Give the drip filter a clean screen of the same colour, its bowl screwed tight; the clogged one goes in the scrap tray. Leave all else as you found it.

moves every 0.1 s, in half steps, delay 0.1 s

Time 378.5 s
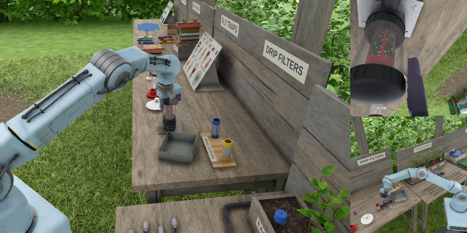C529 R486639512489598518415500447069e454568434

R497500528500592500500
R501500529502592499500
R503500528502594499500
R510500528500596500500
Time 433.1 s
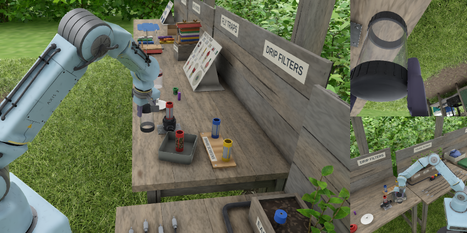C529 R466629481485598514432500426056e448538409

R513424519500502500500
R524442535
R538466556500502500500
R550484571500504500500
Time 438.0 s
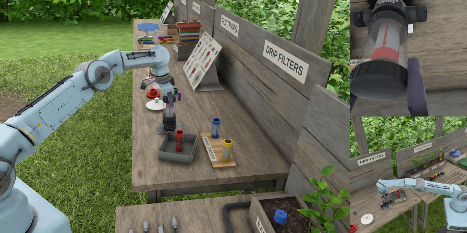C529 R493636523520598505473501596056e434581454

R495498503502476499513
R487502506500450500500
R480504501500426500500
R475506490500408500500
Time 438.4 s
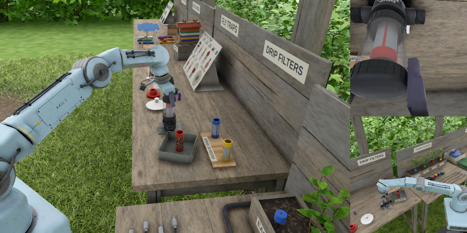C529 R491636524519598509456500590065e434577453

R474498482500402500500
R480500479498402501500
R487502475498402501500
R490500472500404500500
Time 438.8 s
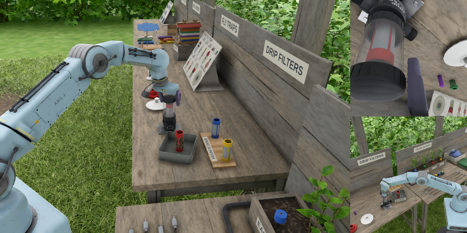C529 R486637520508598519408501538069e437565446

R497498472500406500500
R501498473498408501500
R507500473498410501500
R510502477498412501500e543530482
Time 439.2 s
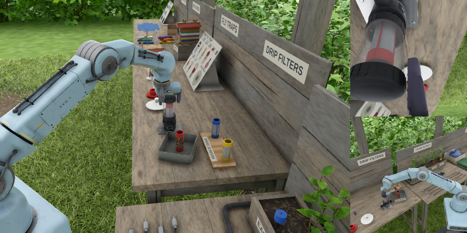C529 R485636514494598520405501468069e445563439

R513502480499414502500e549546481
R518500483501416502500e546556488
R521500486500418500500e533564499
R519500493500430500500e515564519
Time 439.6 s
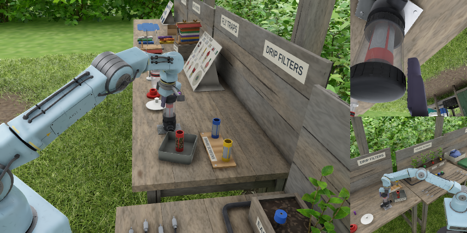C529 R488636510483598511445500416069e455572435

R515502500500448500460e499556527
R503502505500490500460
R492500508500534500460
R486500510500562500460e495452483
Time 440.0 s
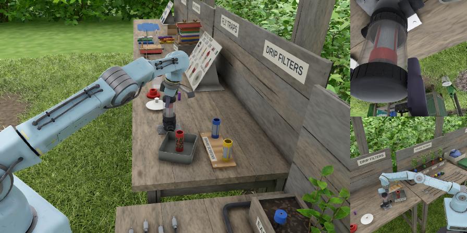C529 R491636509480598505476500403063e457582438

R483500513500576500490e481440491
R484500517500582500490e466440503
R487500520500584500490e452448515
R491500521500586500500e453462519
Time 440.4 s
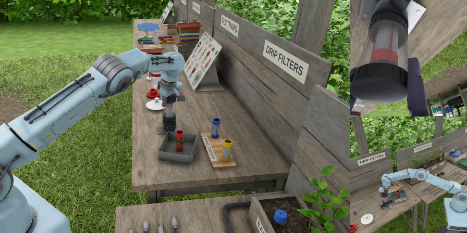C529 R488636511485598515430500429056e453571436

R496500524499588498500
R498500525499588498500
R503500526502592499500
R509500527501594498500
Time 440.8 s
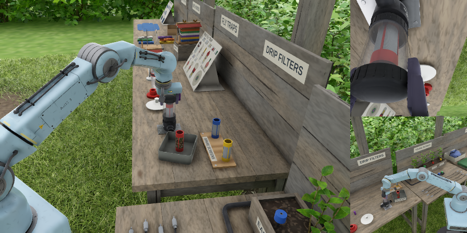C529 R486637516497598520401500489056e444564440

R513500525501594498500
R516500523501594498500
R522500519501596498500
R525500516501596498500
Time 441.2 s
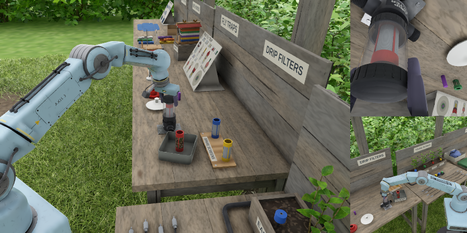C529 R488637521511598517418500557056e436567448

R524500512501582498500
R519500507501562498513
R508500506499518498500
R495502505500470500500
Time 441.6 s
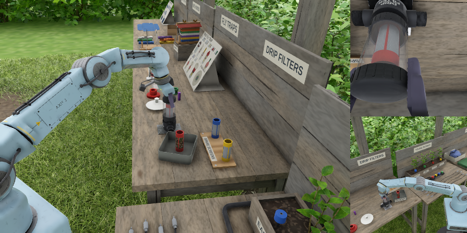C529 R492637523520598507467500594058e434579454

R483500498500434500500
R475498492500412500500
R475498486500402500500
R480500479500400500500
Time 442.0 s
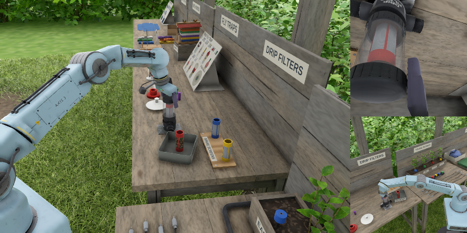C529 R489637523515598514431500573069e434571451

R485500475498402501500
R488500472498402501500
R495500472500406500500
R501498473500408500500
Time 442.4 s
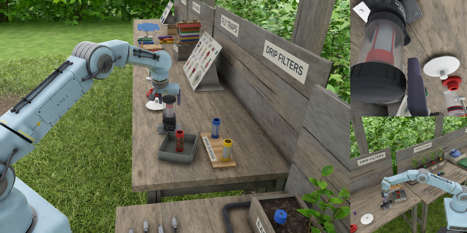C529 R485637518501598520400500506069e441564442

R505498474500410500500
R510502477500412500500
R513502478498414501500e547540481
R516500483498418501500e550554485
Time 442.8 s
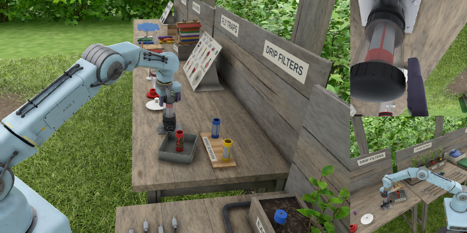C529 R486637512488598517420500441069e449566437

R521500486500420500500e538562496
R519500493500428500500e520566513
R518500497500440500460
R507502502500478500460
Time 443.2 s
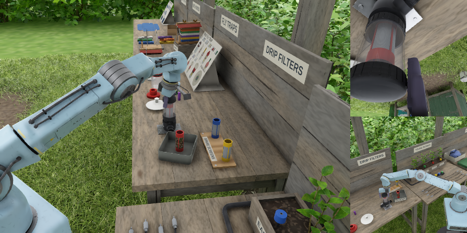C529 R490636509481598507467500406069e457579436

R493502506500522500460
R488500509500554500490
R485500512500572500490e487446489
R485500514500580500490e467438501
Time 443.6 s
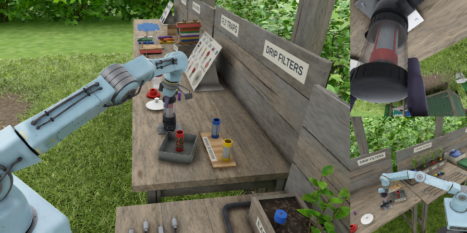C529 R490637510481598509459500409056e457579436

R488500518500584500500e452444513
R491500519500586500500e453456519
R494500522500590500500
R498500523500590500500
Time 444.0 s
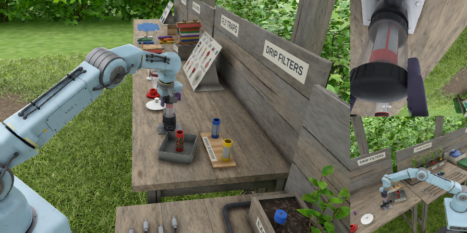C529 R487637513490598518413500451056e449567438

R502500524500590500500
R506500523500590500500
R511500524500592500500
R516500521500592500500
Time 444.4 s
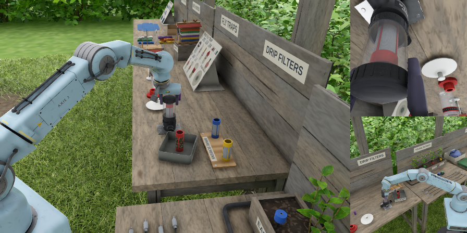C529 R487637518504598520402500518056e441564443

R520500520502594499500
R523500517501598498500
R524500512501590498500
R520500507502572499500
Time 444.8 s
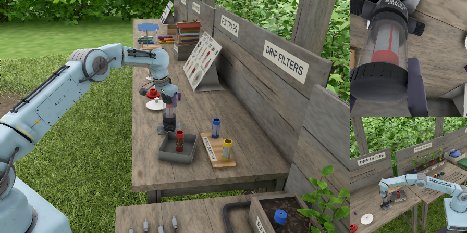C529 R490637522516598513439500579056e434572451

R516500504500548500500
R509500502500522500500
hold
hold
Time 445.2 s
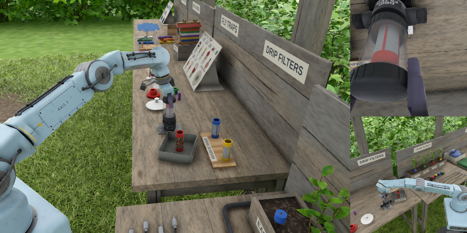C529 R492637523520598505474500596056e435581454

R497500503500476500513
R489500505500448500500
R482500501500424500500
R476500496500404500500
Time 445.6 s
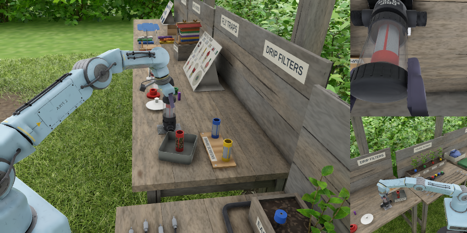C529 R491637523519598509458500591056e434577453

R474500488500396500500
R479500477500398500500
R484498473498400501500
R491500473498404501500
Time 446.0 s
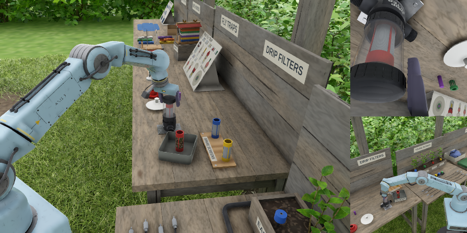C529 R486637520508598519408500538069e437565446

R497500472500406500500
R503500472500408500500
R506500476500412500500
R508502477498412501500e544532480
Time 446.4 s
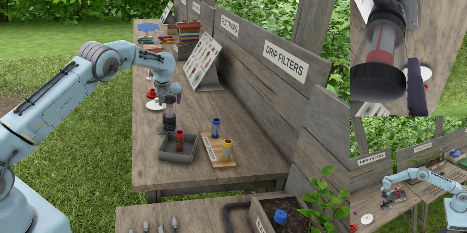C529 R485637514492598519408500460069e448565437

R513500478498414501500e551544480
R518500483500418500500e546554488
R520500488500422500500e532562502
R519500493500430500500e513562519
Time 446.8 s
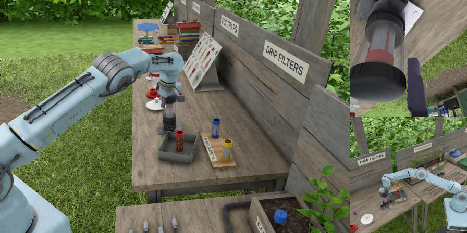C529 R488637510483598512444500417069e456572435

R516500498498446501460e494558531
R503500503500486500460e496522516
R492502508500530500460
R488502509500560500460e498456484
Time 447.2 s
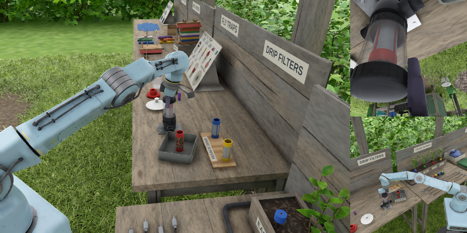C529 R491637509480598505477500403062e457583438

R485502514500574500490e481442491
R486502516500580500490e466442503
R489502520500586500490e456450512
R491502521502588499500e455458516
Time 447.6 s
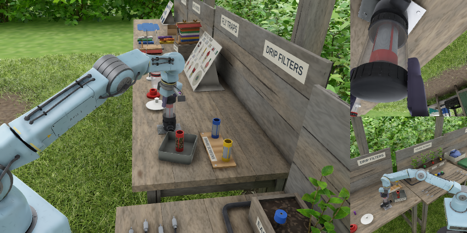C529 R488637511485598514432500427056e453572436

R496502524502588499500
R498502525500590500500
R505502526499590498500
R509502525499592498500
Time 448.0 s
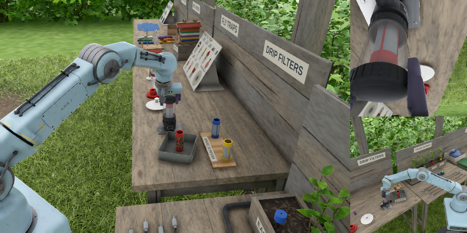C529 R486637516499598521400500495056e442565442

R513502524501592498500
R516502523501592498500
R522502519501596498500
R525502516501598498500
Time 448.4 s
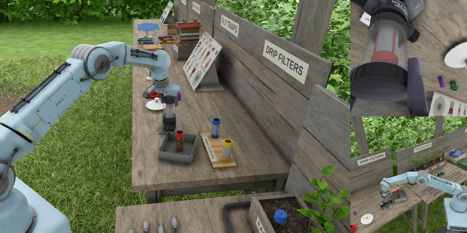C529 R488637521512598516421500562056e435569449

R524502512499588498500
R520502507500568500513
R510502506501528498500
R497502505499478498500
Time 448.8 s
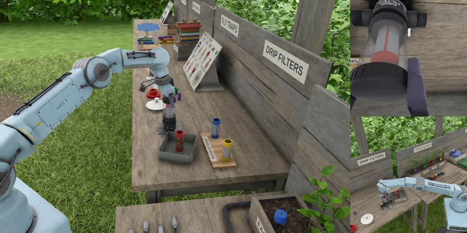C529 R492637523519598507466500594057e434579454

R484498500500440500500
R478500494500416500500
R475498486500402500500
R478498479498400501500
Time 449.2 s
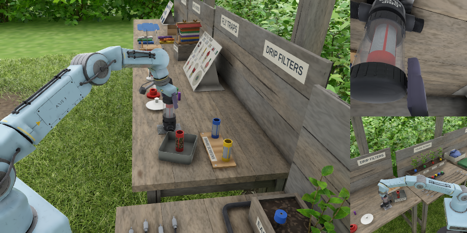C529 R489638523516598514434500575069e434572451

R483500476498402501500
R489500474500402500500
R495500472500406500500
R499500471500408500500
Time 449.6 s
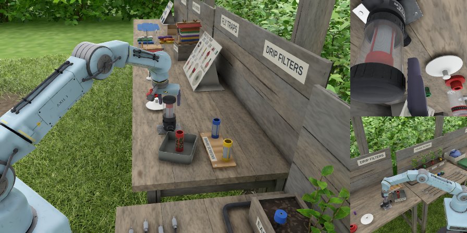C529 R485637518502598521400500510069e441564442

R503500474500410500500
R510500475498410501500e542526480
R513500478498414501500e550538478
R516500481500416500500e549548483
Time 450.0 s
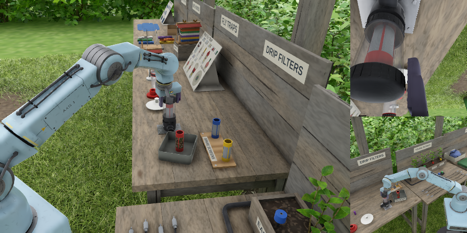C529 R486637512489598517417500444069e449566437

R519500487500420500500e538562496
R518500491500426500500e522564513
R520502497500438500500e502562531
R509500502500468500460
